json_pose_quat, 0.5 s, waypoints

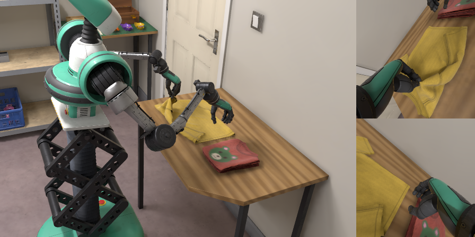R 580 -178 873, 1 0 -100, 100 2 1, 33, tips 15 23 124, 21 70 125, 4 70 125, -13 71 121, -27 72 110. L 484 146 861, -7 0 -100, -88 47 6, 0, tips 13 -43 124, 22 -52 126, 7 -50 125, -13 -47 122, -28 -49 109. Base. Camera -309 -1483 1799, 39 76 -51, 90 -43 5
{"right": {"position": [0.580, -0.178, 0.873], "rotation": [0.003, 0.700, 0.714, 0.001], "gripper": 0.033, "thumb": [0.015, 0.023, 0.124], "index": [0.021, 0.070, 0.125], "middle": [0.004, 0.070, 0.125], "ring": [-0.013, 0.071, 0.121], "little": [-0.027, 0.072, 0.110]}, "left": {"position": [0.484, 0.146, 0.861], "rotation": [0.028, 0.517, -0.855, -0.019], "gripper": 0.000, "thumb": [0.013, -0.043, 0.124], "index": [0.022, -0.052, 0.126], "middle": [0.007, -0.050, 0.125], "ring": [-0.013, -0.047, 0.122], "little": [-0.028, -0.049, 0.109]}, "base": [0.000, 0.000, 0.000]}

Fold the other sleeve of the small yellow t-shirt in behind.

{"right": {"rotation": [0.002, 0.698, 0.716, 0.000]}, "left": {"position": [0.516, 0.144, 0.826], "rotation": [0.026, 0.517, -0.855, -0.018], "thumb": [0.021, -0.086, 0.097], "index": [0.018, -0.025, 0.112], "middle": [0.005, -0.038, 0.118]}}
